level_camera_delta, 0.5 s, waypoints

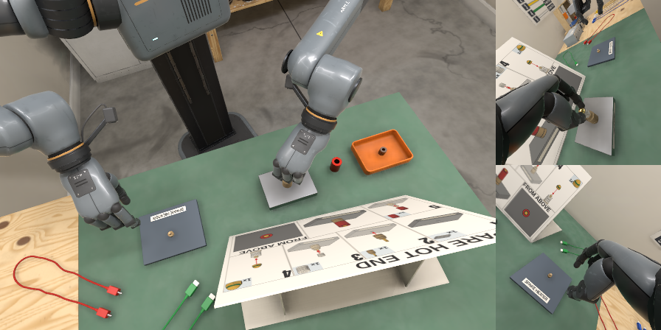R -301 509 172, 1 100 -5, 43 -5 -90, 24, tips 17 18 123, 26 74 125, 6 44 75, -13 41 67. L 26 567 267, -3 100 -3, 61 5 79, 0, tips 16 -36 123, 25 -58 124, 6 -45 64, -13 -42 57. Base. Camera 653, -10 88 46, 99 11 0

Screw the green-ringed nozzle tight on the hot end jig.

R500500500500500500501t500500500i500500500m500500500r500500500 L498500500500558501500t502487496i499511495m500501501r500501500 B500500500
